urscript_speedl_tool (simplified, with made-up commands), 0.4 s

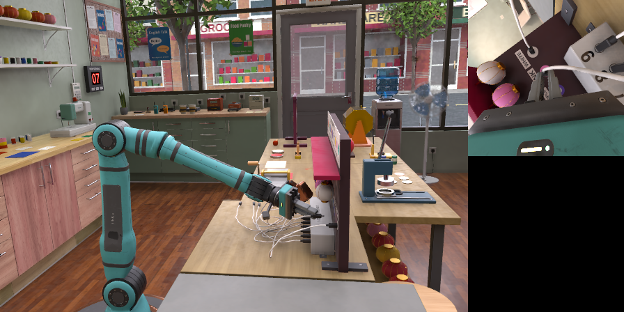R 238 476 1234, 76 23 -61, 3 92 39, 10. Camera 611, -1 22 98, 100 4 0

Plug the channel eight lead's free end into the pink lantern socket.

speedl(in_tool([-0.015, -0.002, 0.041, 0.06, 0.08, -0.03]), a=5)
rq_move(255)
